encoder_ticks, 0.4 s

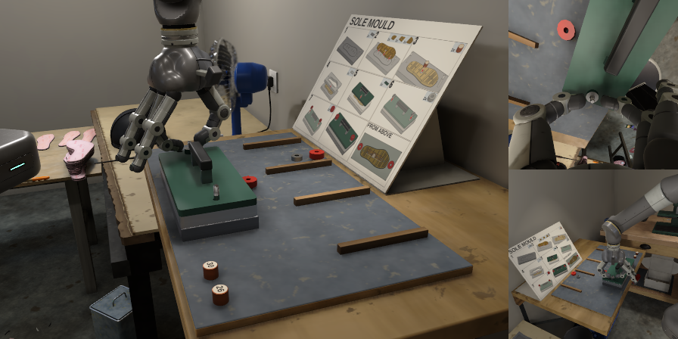R joints -44 11 -18 118 -11 60 131, 451 205 72, 0 0 -100, -56 -83 0, 23, tips 0 -24 158, 30 112 167, 0 22 160, -30 112 167. Torso joints 688. Base. Camera 821 -501 332, -31 88 -36, 95 32 -3
1547,2177,1843,3395,1921,2725,3544,23,0,-24,158,30,112,167,0,22,160,-30,112,167,688,0,0,2048

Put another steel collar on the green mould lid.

1549,2193,1850,3310,1894,2809,3498,23,0,-24,158,30,125,157,0,21,160,-30,124,158,688,0,0,2048
